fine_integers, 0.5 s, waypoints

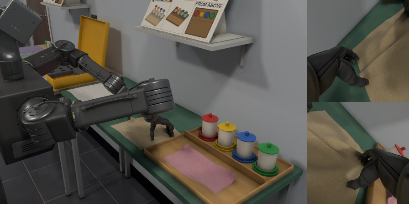R 547 -97 11, 0 0 -100, 100 0 0, 68, tips 13 2 105, 15 84 102, 3 83 103, -11 76 102, -23 77 91. L 551 97 24, 0 0 -100, -100 1 0, 58, tips 12 -4 104, 18 -75 105, 3 -74 105, -11 -75 103, -23 -77 91. Base. Camera -100 -950 645, 53 74 -41, 81 -59 0
54693,-9740,1142,-22160,-22229,64,6821,1285,249,10453,1538,8374,10193,331,8286,10281,-1057,7578,10217,-2343,7651,9122,55088,9653,2365,22130,-22248,-46,5795,1242,-383,10434,1756,-7471,10549,325,-7405,10548,-1055,-7468,10256,-2323,-7670,9113,0,0,0

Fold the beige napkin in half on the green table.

54676,-9728,983,-22170,-22246,51,5016,1298,1444,10464,1717,6782,10568,332,7701,10530,-1052,7189,10214,-2284,7289,9203,55076,9650,2387,22136,-22249,-43,5991,1239,-309,10387,1739,-7504,10500,329,-7595,10535,-1051,-7583,10248,-2274,-7695,9118,4,17,0
